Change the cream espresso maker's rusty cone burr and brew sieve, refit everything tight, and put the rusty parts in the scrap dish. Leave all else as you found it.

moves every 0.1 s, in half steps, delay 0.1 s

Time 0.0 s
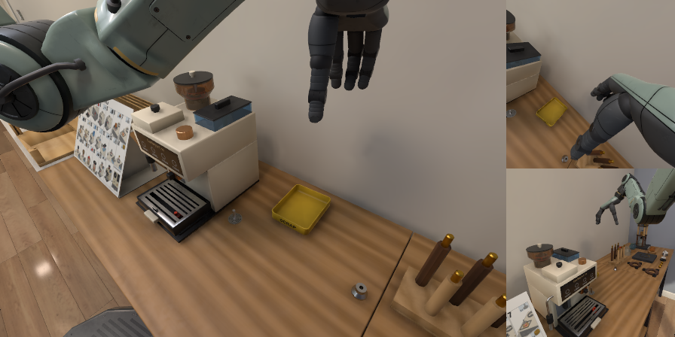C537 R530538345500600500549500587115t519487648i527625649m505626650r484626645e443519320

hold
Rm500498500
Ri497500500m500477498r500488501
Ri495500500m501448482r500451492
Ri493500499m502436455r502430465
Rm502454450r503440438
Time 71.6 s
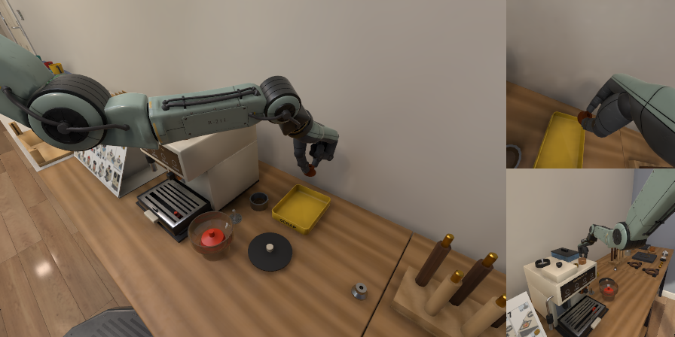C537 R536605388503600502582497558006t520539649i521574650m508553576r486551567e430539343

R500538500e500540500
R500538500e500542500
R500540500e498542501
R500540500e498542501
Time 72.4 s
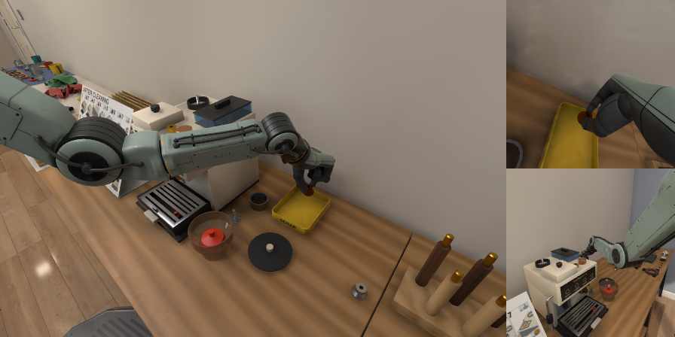C537 R536623388503600502582496558006t520539649i521574650m508553576r486551567e430557343

hold
hold
hold
hold
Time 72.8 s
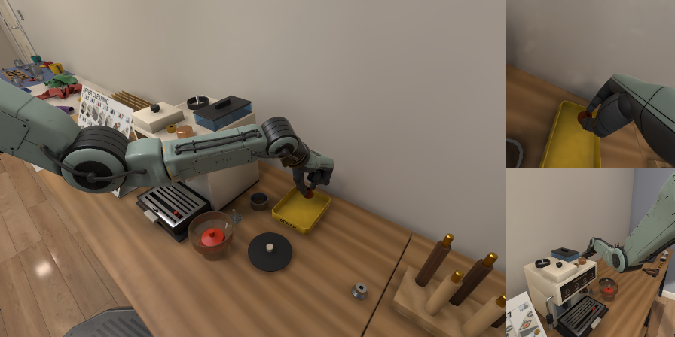C537 R536625388503600502582496558006t520539649i521574650m508553576r486551567e430562343

hold
R498520501
R497540500
R499544498
R500538500
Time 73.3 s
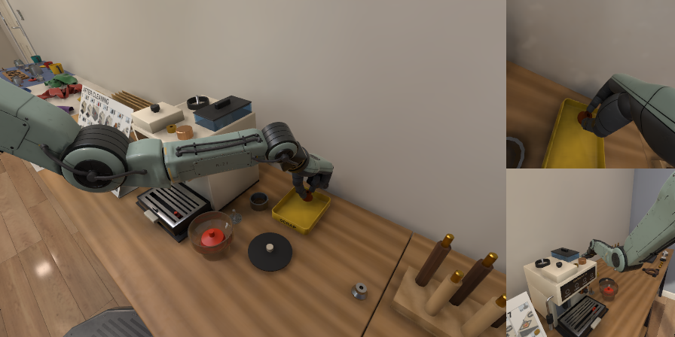C537 R536629388503600502582497558006t520539649i521574650m508553576r486551567e430561343

R500522500
hold
hold
hold
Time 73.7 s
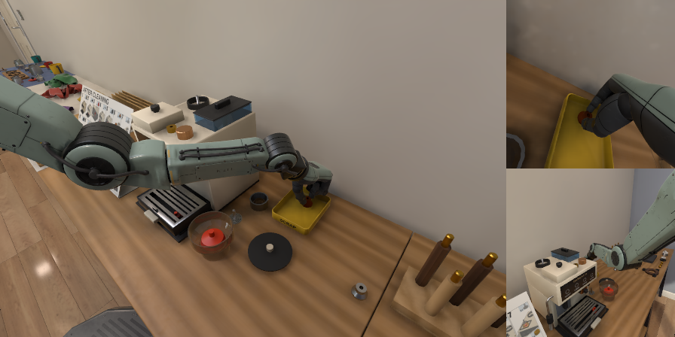C537 R536634388503600502582496558006t520539649i521574650m508553576r486551567e431560343

R500502500t500507498i501492498r500501500
R500504500t500503499i500497499r500501500
R498502501t500499500i500501500r500499500
R498498501r500499500
R500478500t500499500i500501500
R500458497500502500500t500499500i500501500
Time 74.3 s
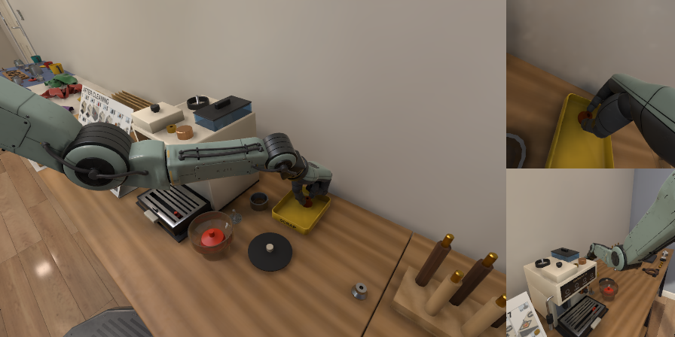C537 R536634388503600502582497558008t520537649i521575650m508553576r486551567e431560343

R503454485500504500500t500497500i499503500m500500501r500500501
R507464468500508500500t500493500i499507500m500499506r500499506
R517474443500518500500t500490500i499510500m500499505
R522484421498526501500t500490500i499510500m500499509r500499507
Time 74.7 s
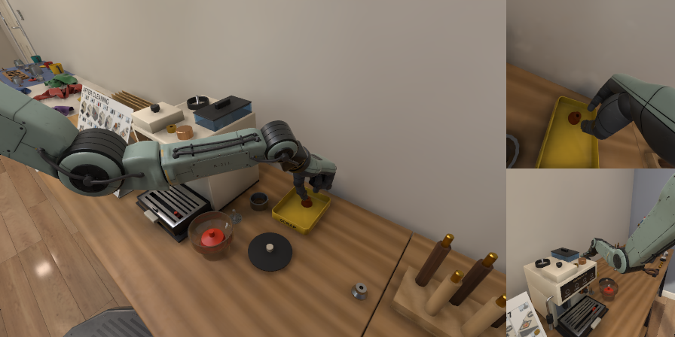C537 R537625383504600502585496553015t520532649i520580650m508553580r486550571e429562341

R523490410498532501500t500493500r500499506
R523494410500536500500m499500506r500499506
R521500414500538500500
R522502418500538500500m500501502
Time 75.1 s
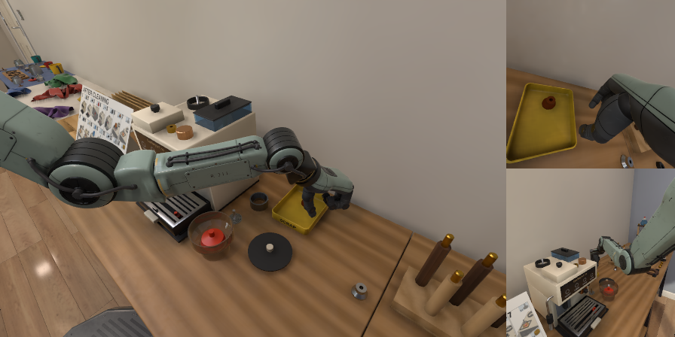C537 R542623363503600501595497530027t519524649i519588650m508552588r486548579e428564336

R522502418499538498500
R522504418497538500500
R523506415497538500500m500500501
R526506413499538498500
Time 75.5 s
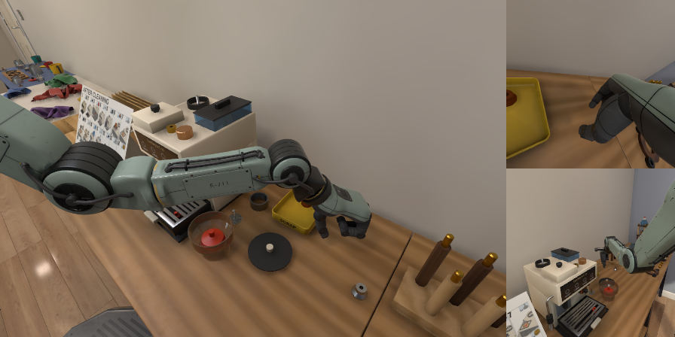C537 R547624345503600500600497501028t520524649i520589650m508553589r486548580e429564332

R525508408500536500500
R523510407498530501500
R520508425497522500500
R514506449499512498500
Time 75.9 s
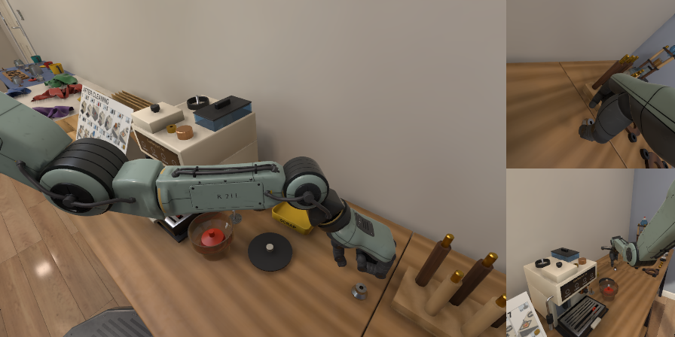C537 R553626325503600500597497477028t520524649i520589650m508552590r486548580e434559327

R506502474499506498500
hold
hold
hold
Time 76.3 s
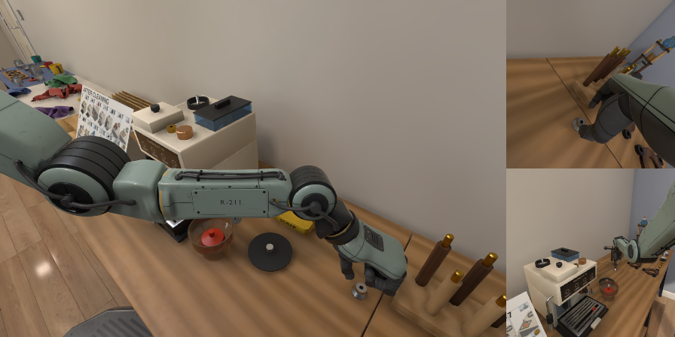C537 R554626320503600499596497472028t520524649i520589650m508552590r486548580e437557325

hold
hold
R497522497t500503500i500497500
R495542494t500505500i500495500
R495544494
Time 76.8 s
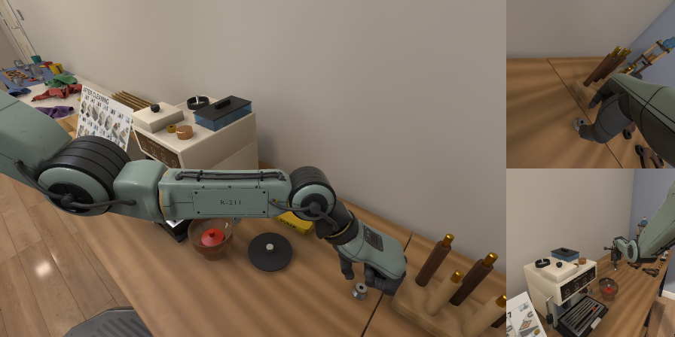C537 R554628320503600499596496473027t520524649i520588650m508552590r486548580e437557325

R497534497t500504500i500495500
R499520498t500504500i501495500
Ri501495500
Rt500504500i501495500
